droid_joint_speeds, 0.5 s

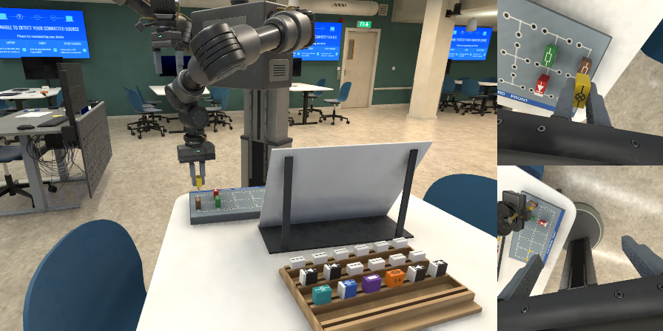R joints 119 14 -80 143 -76 31 -135, 300 -99 455, 0 0 -100, 0 -100 0, 110. L joints 81 9 -119 114 -66 -20 74, 360 96 119, -1 1 -100, 87 -49 -1, 16. Torso joints 831. Base. Camera 936 812 479, -71 -62 -32, -66 75 0

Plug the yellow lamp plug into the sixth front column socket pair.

[0.00, 0.00, 0.00, 0.00, 0.00, 0.00, 0.00, 0.00, -0.12, -0.25, -0.02, -0.11, -0.02, -0.08, -0.08, 1.00, 0.000, 0.000, 0.000, 0.000]
